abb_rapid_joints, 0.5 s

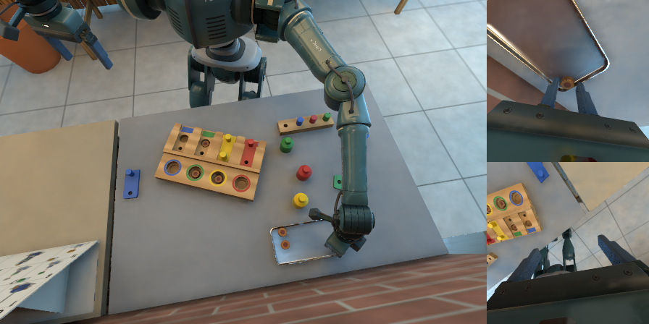R joints 137 49 -106 111 -55 98 -120, 364 -203 315, 0 0 -100, 0 -100 0, 110. L joints 87 46 -110 35 -85 66 -126, 587 566 27, 13 22 -97, -88 47 -2, 33. Torso joints 390. Base. Camera 694 323 728, -36 -13 -92, -28 96 -3
T_ROB_R: MoveAbsJ [136.7,49.3,-106.2,111.4,-55.2,98.2,-119.8], vmax, fine, tool0;
T_ROB_R: g_MoveTo 110.0;
T_ROB_L: MoveAbsJ [86.9,45.9,-109.6,35.1,-84.6,66.0,-126.4], vmax, fine, tool0;
T_ROB_L: g_MoveTo 32.9;
Set_torso [389.9];
Set_base [0.0,0.0,0.0];

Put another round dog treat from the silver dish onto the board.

T_ROB_R: MoveAbsJ [136.7,49.4,-106.2,111.4,-55.2,98.2,-119.8], vmax, fine, tool0;
T_ROB_L: MoveAbsJ [88.6,46.6,-109.7,36.4,-85.1,67.3,-126.1], vmax, fine, tool0;
Set_base [0.0,0.1,0.0];
